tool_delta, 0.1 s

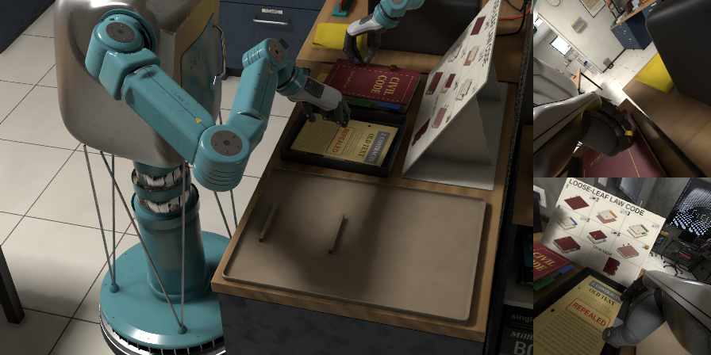R 75 1040 1470, 12 94 31, 93 0 -36, 37, tips 15 11 124, 15 82 126, 6 43 74. L 180 1093 1803, 0 100 0, 93 0 -37, 7, tips 15 -36 124, 24 -58 125, 6 -58 125. Base. Camera 1143, -3 63 78, 100 5 0

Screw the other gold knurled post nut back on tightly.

R500500500500500500499t500500500i500501500m500500500 L502499503500500455501t500501501i500499500m500500500 B500500500
